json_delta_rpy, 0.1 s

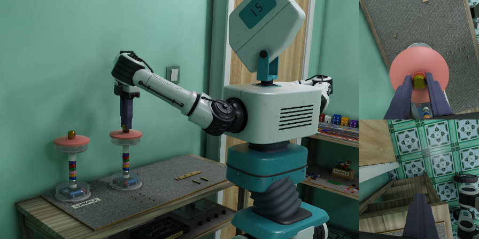R 420 -319 107, 0 0 -100, -98 18 0, 0. L 494 315 260, 0 0 -100, -100 2 0, 27. Base. Camera -855 1059 621, 78 -58 -21, -59 -81 3

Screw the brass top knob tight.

{"left": {"position": {"x": 0.1, "y": 0.6, "z": -0.1}, "rotation": {"roll": 0.0, "pitch": 0.0, "yaw": -12.0}, "grip": 0.00}}
